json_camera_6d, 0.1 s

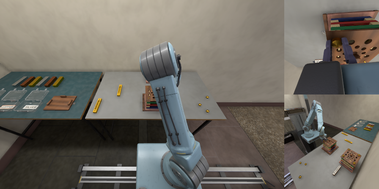R 185 20 722, 0 67 74, -99 12 -11, 24. Base. Camera 713, 0 -66 -75
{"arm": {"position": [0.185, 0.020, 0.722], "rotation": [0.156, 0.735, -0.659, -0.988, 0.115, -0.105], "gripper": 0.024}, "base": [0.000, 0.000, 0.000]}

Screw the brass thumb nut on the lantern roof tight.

{"arm": {"position": [0.185, 0.021, 0.721], "rotation": [0.034, 0.744, -0.667, -0.999, 0.024, -0.025], "gripper": 0.015}, "base": [0.000, 0.000, 0.000]}
